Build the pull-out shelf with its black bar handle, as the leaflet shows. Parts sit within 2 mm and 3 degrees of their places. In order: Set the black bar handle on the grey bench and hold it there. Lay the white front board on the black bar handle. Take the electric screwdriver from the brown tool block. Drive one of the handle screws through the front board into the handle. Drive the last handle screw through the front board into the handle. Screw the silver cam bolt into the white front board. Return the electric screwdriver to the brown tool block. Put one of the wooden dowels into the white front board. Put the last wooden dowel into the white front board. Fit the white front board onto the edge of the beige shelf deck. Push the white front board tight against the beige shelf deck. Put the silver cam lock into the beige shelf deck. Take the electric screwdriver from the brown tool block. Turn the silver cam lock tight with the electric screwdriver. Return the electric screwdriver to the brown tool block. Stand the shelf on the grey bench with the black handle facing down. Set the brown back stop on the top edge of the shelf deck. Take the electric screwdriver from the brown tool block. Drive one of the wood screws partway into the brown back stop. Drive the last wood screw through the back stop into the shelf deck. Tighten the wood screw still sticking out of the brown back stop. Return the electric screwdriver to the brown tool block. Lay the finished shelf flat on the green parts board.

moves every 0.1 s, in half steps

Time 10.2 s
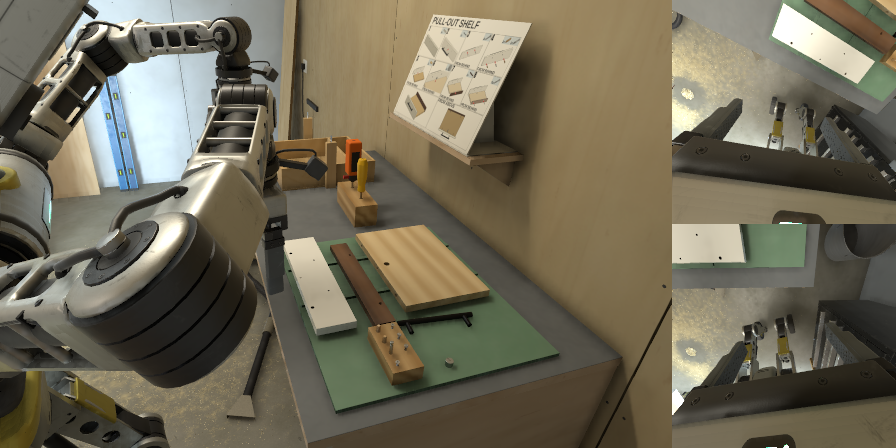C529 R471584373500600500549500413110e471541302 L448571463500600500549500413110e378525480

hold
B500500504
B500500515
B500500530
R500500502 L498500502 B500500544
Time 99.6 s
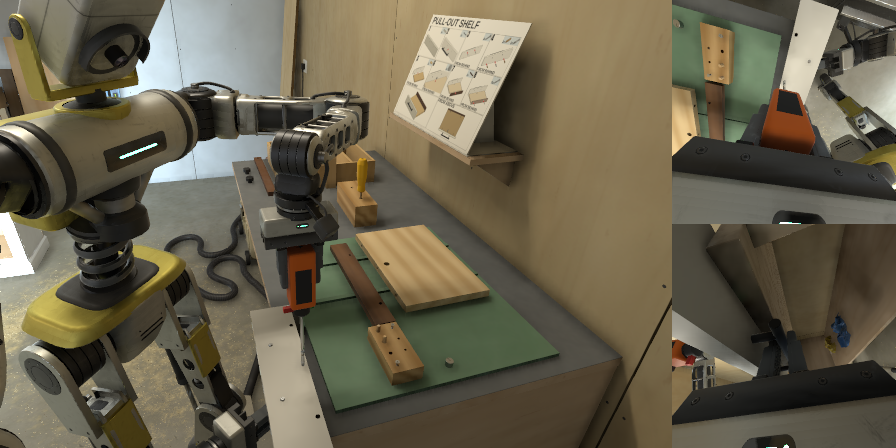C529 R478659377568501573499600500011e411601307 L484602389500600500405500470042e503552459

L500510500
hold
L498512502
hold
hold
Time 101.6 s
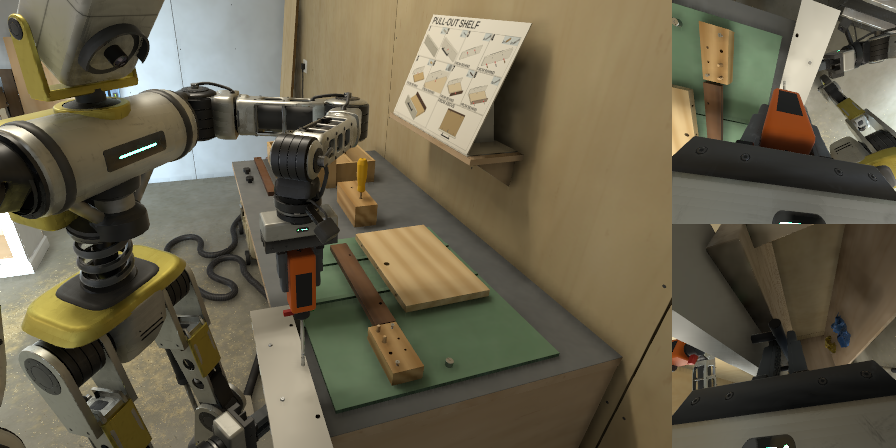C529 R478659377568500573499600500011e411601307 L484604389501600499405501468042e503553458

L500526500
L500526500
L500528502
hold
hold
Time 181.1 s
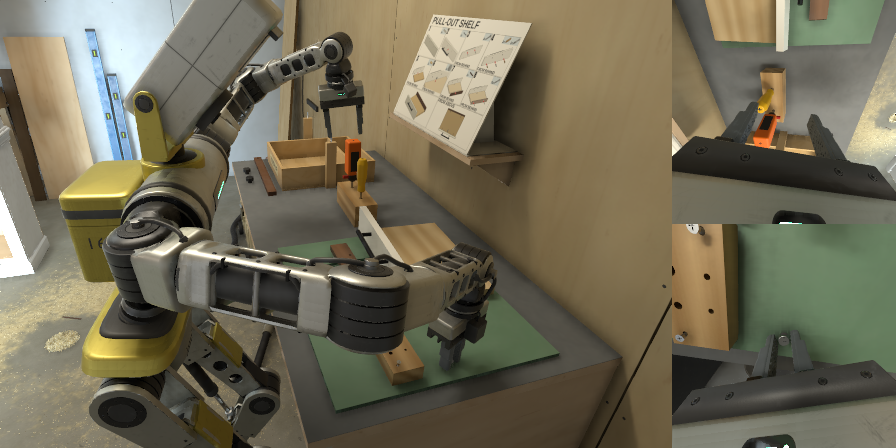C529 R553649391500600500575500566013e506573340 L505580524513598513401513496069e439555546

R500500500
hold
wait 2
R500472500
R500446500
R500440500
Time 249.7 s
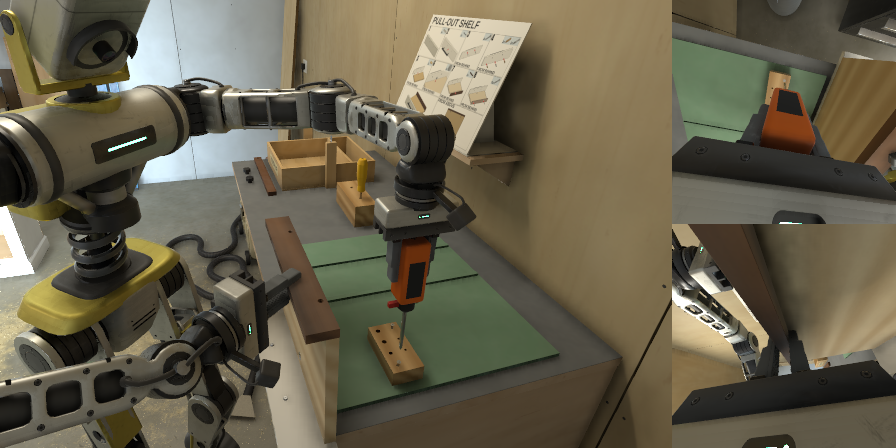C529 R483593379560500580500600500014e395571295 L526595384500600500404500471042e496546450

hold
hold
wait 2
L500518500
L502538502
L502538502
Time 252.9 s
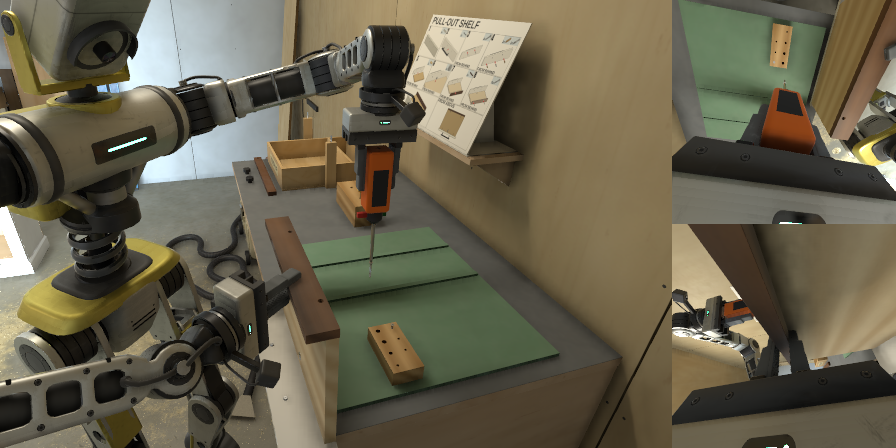C529 R483593379560500580500600500014e395570295 L513569415500600500402500478042e495535481

L448444527500506500500e480454530
L448446519502504500500e478454524
L448450511500504500500e478452514
L432444499500506500500e480454504
L416434491500506500500e476446494
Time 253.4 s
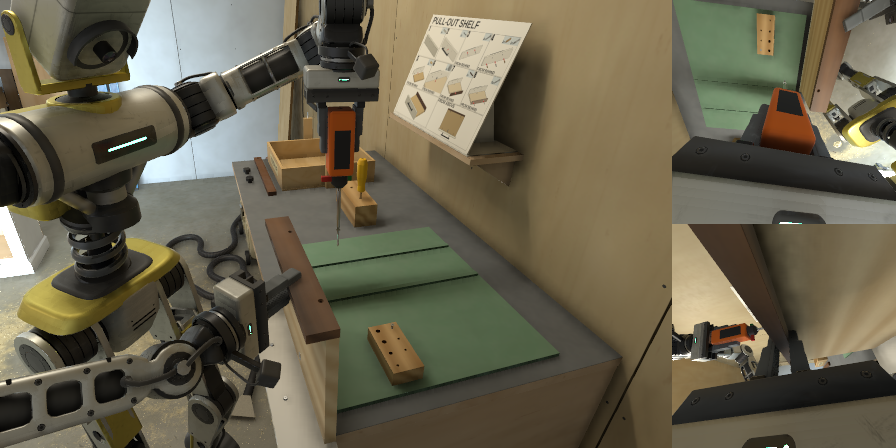C529 R483593379560500580500600500014e395570295 L499556418501600500401500483042e489522487

L410434483500506500500e472440486
L414438479500506502500e474446478
L432452481e482460478
L454466487500502500500
L476482494500502500500
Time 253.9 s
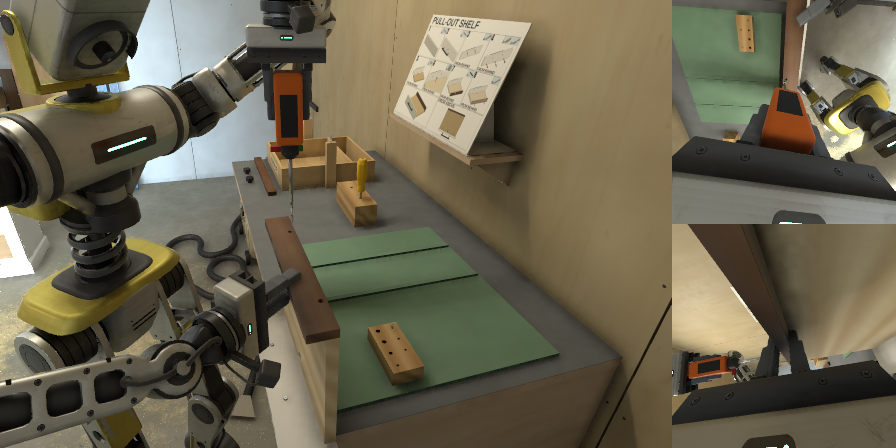C529 R483593379560500580500600500014e395570295 L478541414501600500401501487042e484510482

hold
hold
hold
hold
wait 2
L500500498
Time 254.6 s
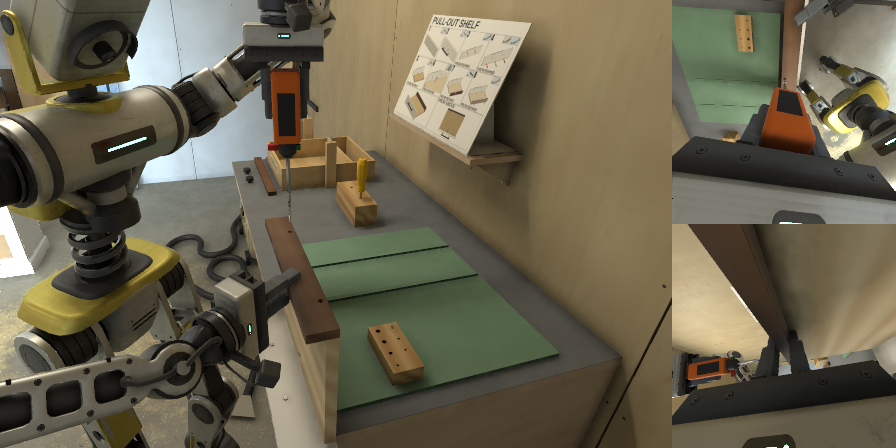C529 R483593379560500580500600500014e395570295 L478541414500600500401500488042e483509482

L500504498
L500508500
L500510500
L500510500
L502508500
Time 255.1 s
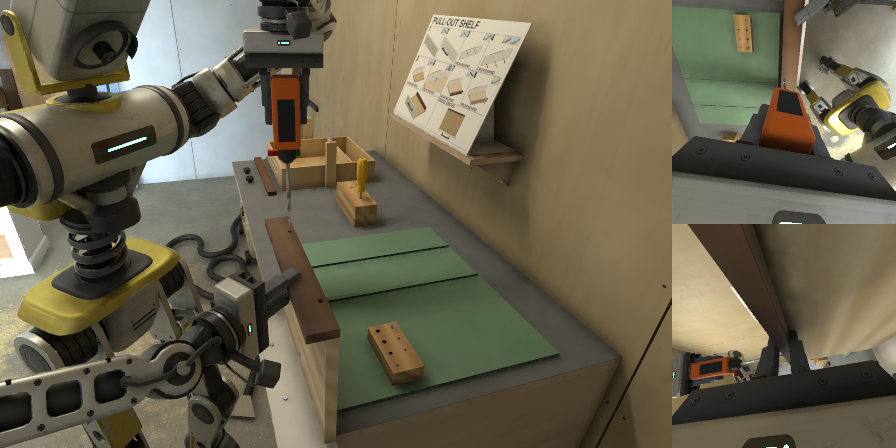C529 R483593379560500580500600500014e395570295 L478544414500600500401500488042e484510482

L502508500
L500508500
L500508500
L500508500
L500508500
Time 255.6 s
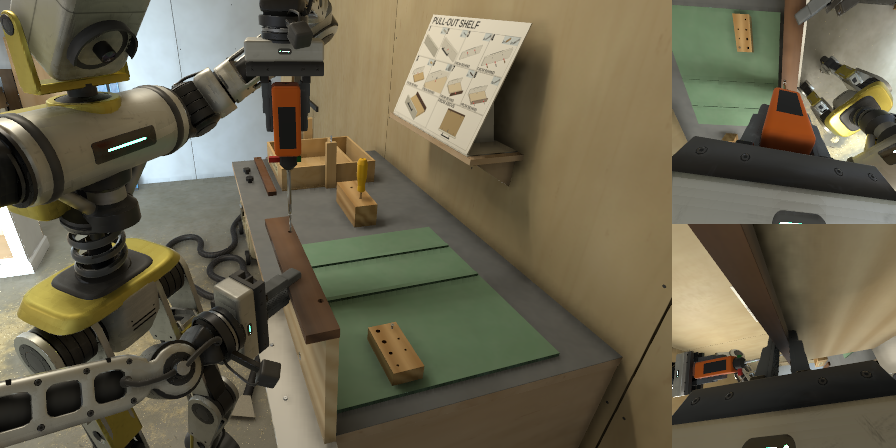C529 R483593379560500580500600500014e395570295 L478546414500600500401500488042e485512483

L500508500
L500508500
L500508500
L500508500
L500508500
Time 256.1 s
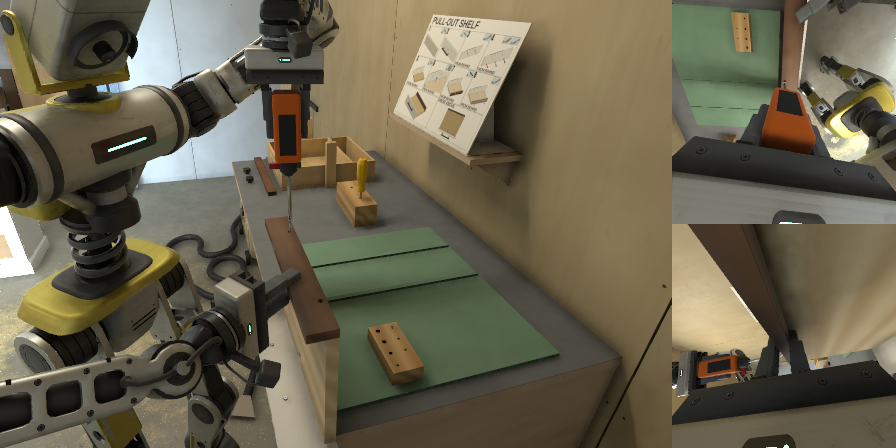C529 R483593379560500580500600500014e395570295 L478549414500600500401500487042e485513483

L500508498
hold
hold
L500498500
L500504500
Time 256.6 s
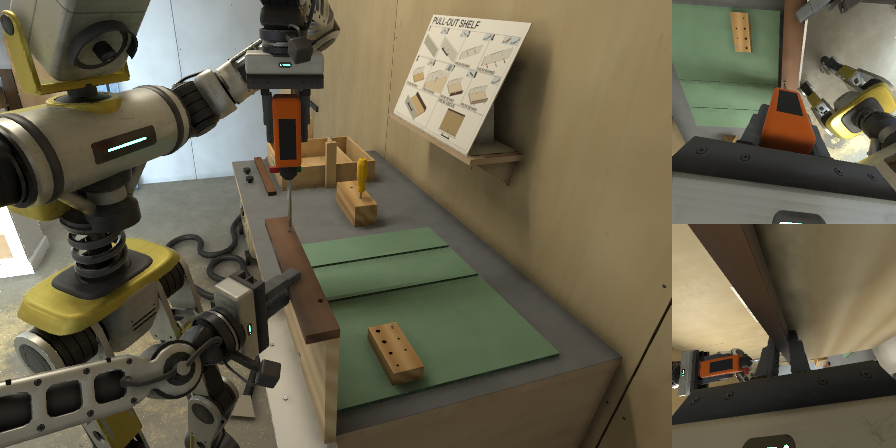C529 R483593379560500580500600500014e395570295 L478551414500600500401500487042e486513483

L500508500
L500510500
L500514500
L500516502
L502518500
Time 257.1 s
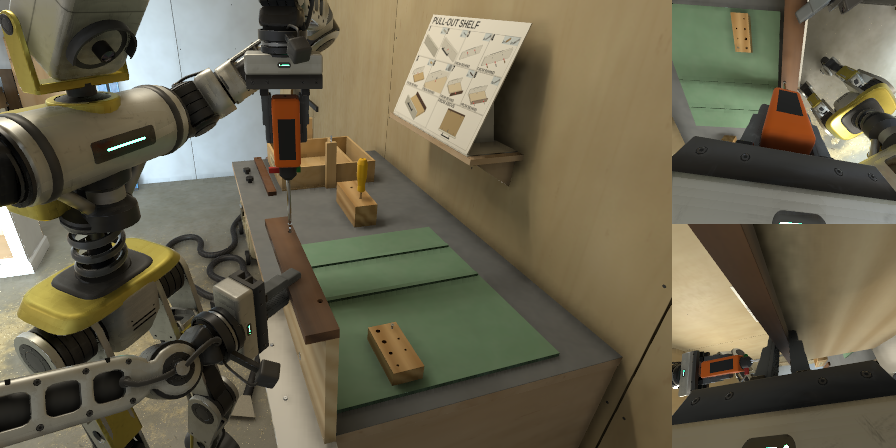C529 R483593379560500580500600500014e395570295 L478551414501600499401500487042e486514483

L502518500
hold
L502520500
hold
L502520498
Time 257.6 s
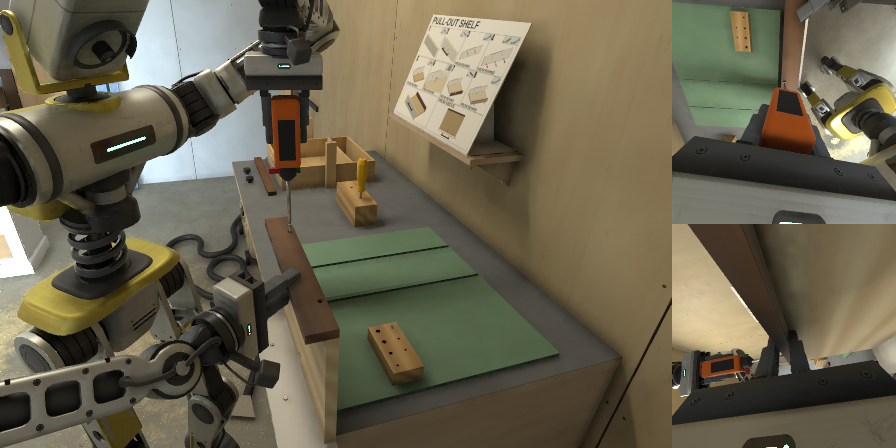C529 R483593379560500580500600500014e395571295 L478551414500600500401500487042e486514483

hold
L502520498
hold
hold
hold
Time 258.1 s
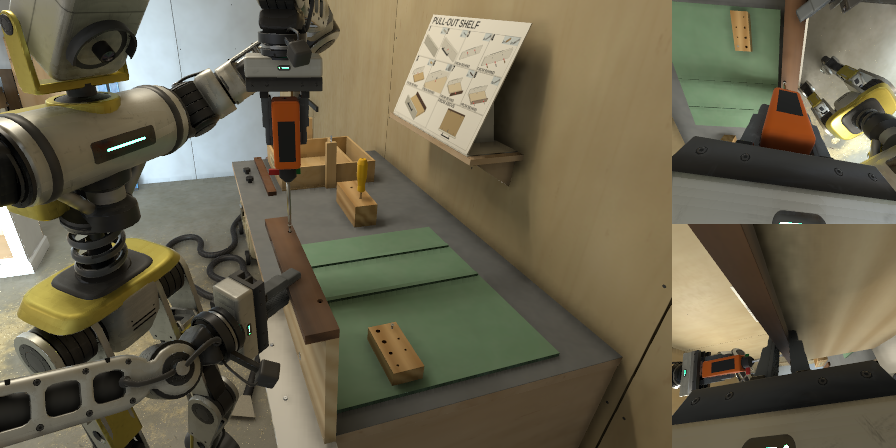C529 R483593379560500580500600500014e395571295 L478552414500600500401501487042e486514483

hold
hold
L502504498
L502492498
L502484500
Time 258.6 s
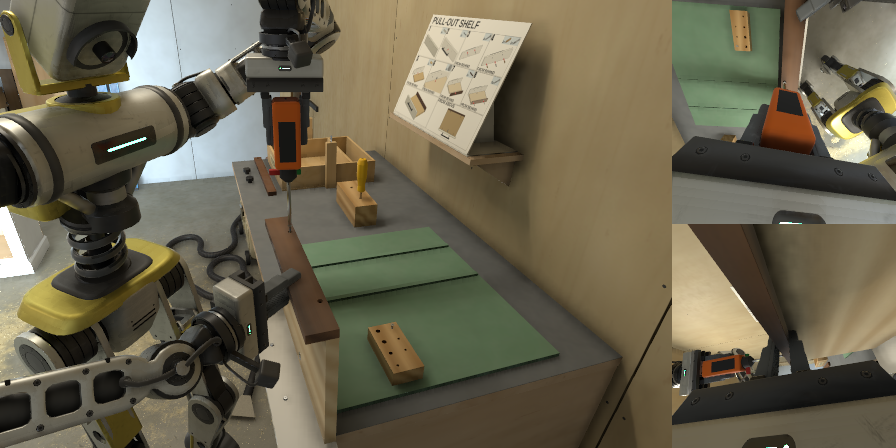C529 R483593379560500580500600500014e395571295 L478551414500600501401500487042e486514483

L500480500
L500486500
hold
L500498500
Le496494502
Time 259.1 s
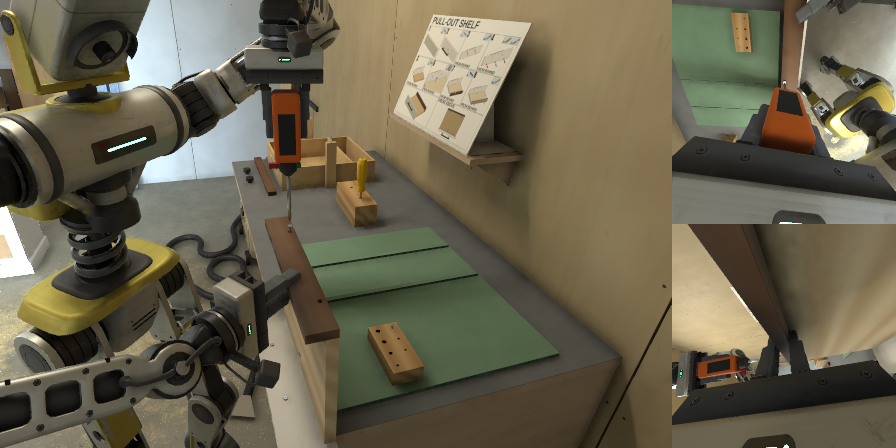C529 R483593379560500580500600500014e395570295 L478549414500600500401500488042e486513483

hold
hold
L526498512500498500500
L554498523500494500500
L576500531500492500500
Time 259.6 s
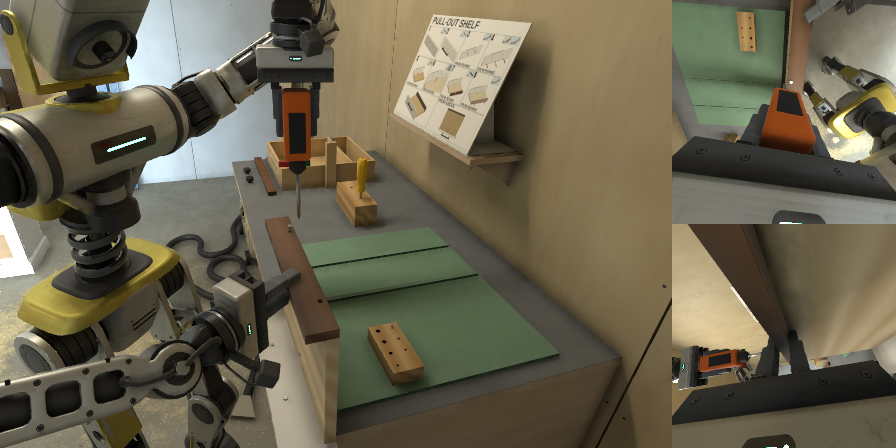C529 R483593379560500580500600500014e395570295 L483549416500600500401500486042e486514485

L584500531500492500500
L578498521500492500500e502512510
L566498507500494500500e498496500
L562498497500494498500e496486488
L564502491500494498500e502492480
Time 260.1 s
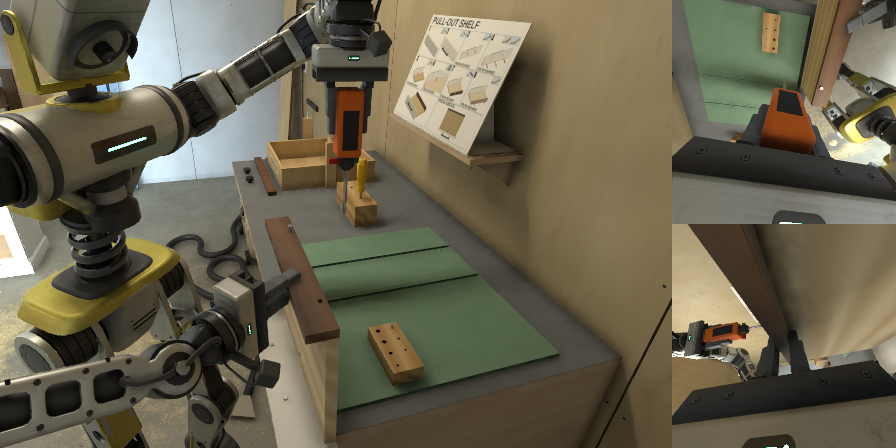C529 R483593379560500580500600500014e395570295 L502549421499600500402499480042e486516487

L560518485500494500500e510506476
L554540481500494500500e516516476
L546572477500494498500e520528482
L538598476e522538486
L534612476500496500500e522544484
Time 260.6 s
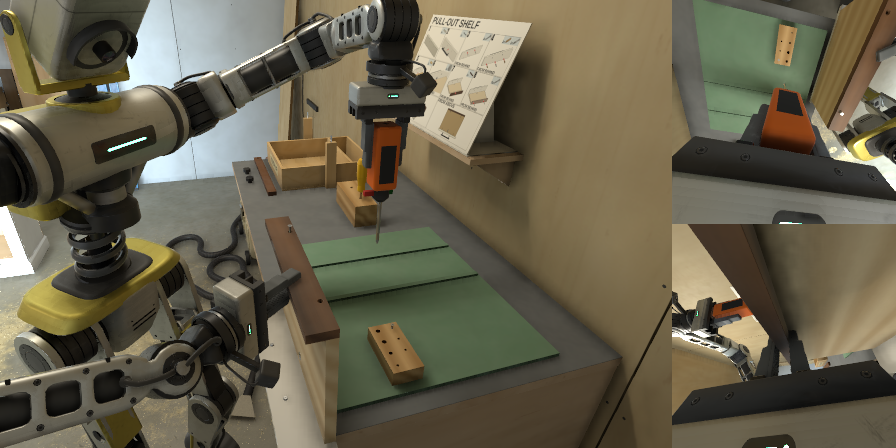C529 R483593379560500580500600500014e395570295 L518564415500600500403500474042e491522481

L532614476e526554478
L530606476498496500500e524554478
L528596478498496500500e518546478
L522574484e512534480
L516548488e508522484
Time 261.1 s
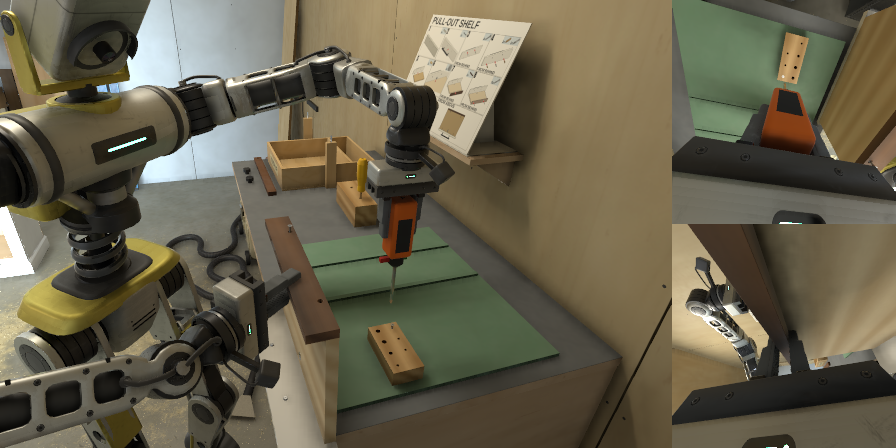C529 R483593379560500580500600500014e395571295 L526592409500600500404500471042e496535475

L508522494
hold
hold
hold
hold
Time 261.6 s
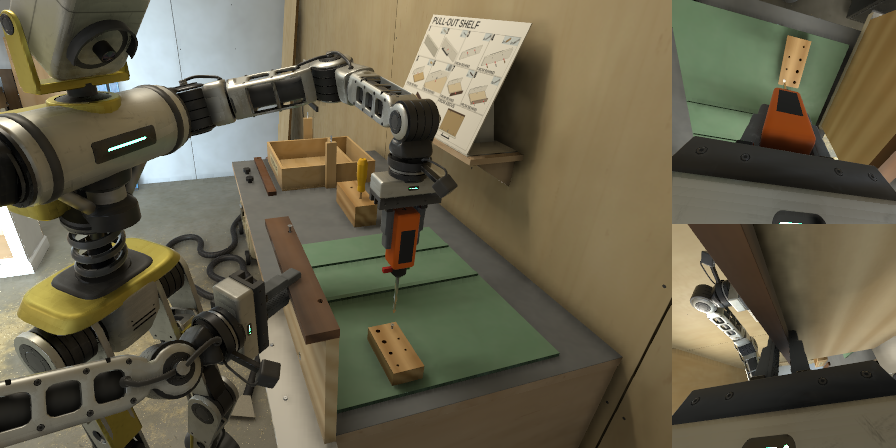C529 R483593379560500580500600500014e395570295 L527595408500600500404500471042e497536474

hold
hold
L500520500
L500538500
L500536502
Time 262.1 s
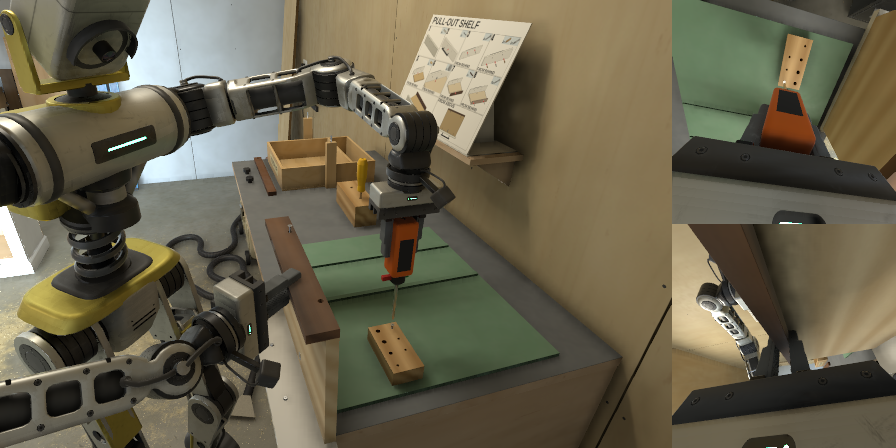C529 R483593379560500580500600500014e395570295 L527600408500600500404500471042e497538474

L500522500
L500512500
L500506500
L500504500
L500506500
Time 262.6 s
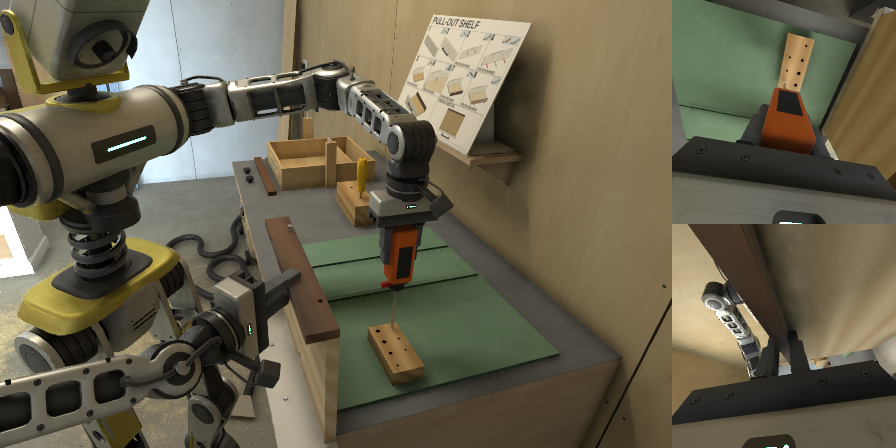C529 R483593379560500580500600500014e395570295 L527603409500600500404500471042e497540474

hold
hold
hold
hold
hold
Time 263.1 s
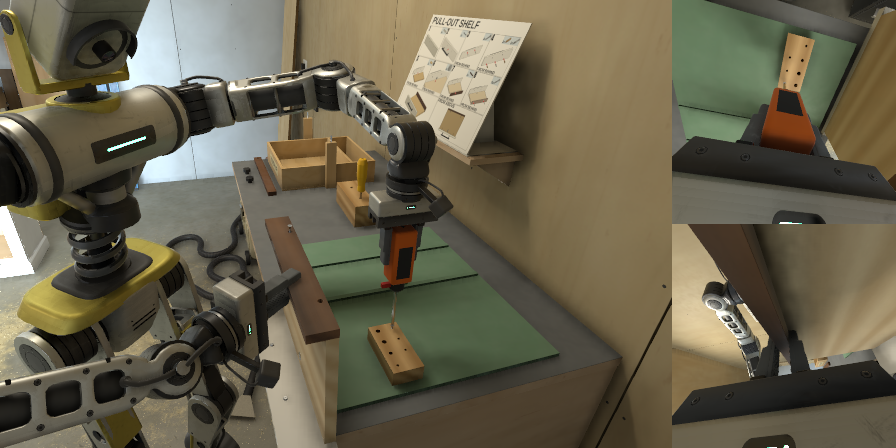C529 R483593379560500580500600500014e395570295 L527603409500600500404500471042e497540474

L500486500
L500468500
L502454498
L500452498e494474500
L496446494e494470494
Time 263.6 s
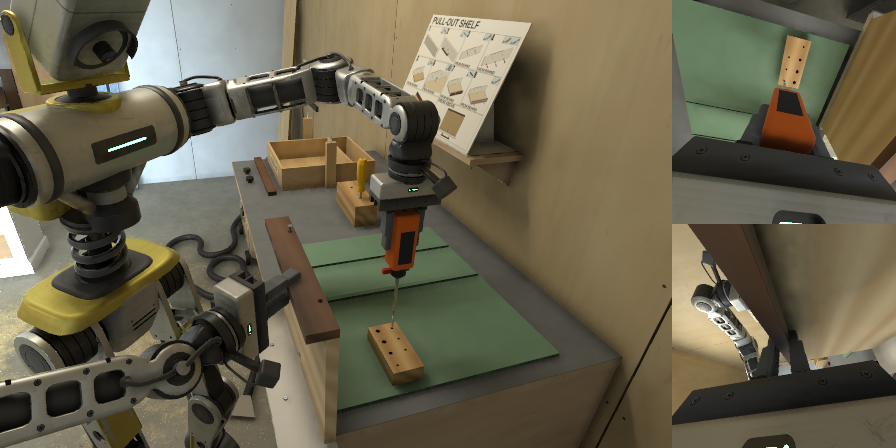C529 R483593379560500580500600500014e395571295 L526594408500600500404500471042e497537474

L490436488e494470490
L486416480500502500500e492464482
L482400476e488456478
L480390472500502500500e486452468
L478386472500504500500e482450466
